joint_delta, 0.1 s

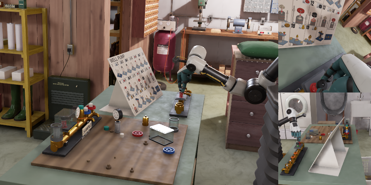R joints 23 13 93 -18 -95 54, 501 -401 1001, 1 1 -100, 47 -88 0, 5, tips 15 33 124, 15 62 125, 7 44 65, -9 41 57, -21 40 52. Torso joints 446. Base. Camera 418 1358 1482, 16 -95 -28, -98 -18 4

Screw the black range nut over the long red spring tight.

R581456366384408710495t505537481i508466481m500501498r499501499l500500500 B500500500
